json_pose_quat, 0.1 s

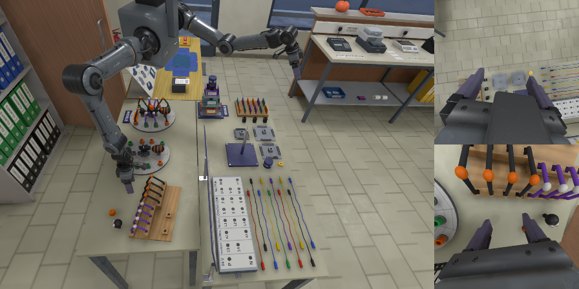R 92 -607 120, 8 -12 -99, 43 -89 15, 66. L 775 92 521, 50 6 -87, 4 -100 -5, 94. Base. Camera 581 -1140 1133, -11 68 -73, 97 24 8
{"right": {"position": [0.092, -0.607, 0.120], "rotation": [0.069, 0.973, 0.221, 0.024], "gripper": 0.066}, "left": {"position": [0.775, 0.092, 0.521], "rotation": [0.031, -0.966, -0.011, -0.257], "gripper": 0.094}, "base": [0.000, 0.000, 0.000]}

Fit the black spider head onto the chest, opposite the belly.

{"right": {"position": [0.094, -0.667, 0.115], "rotation": [0.082, 0.969, 0.235, 0.009]}}
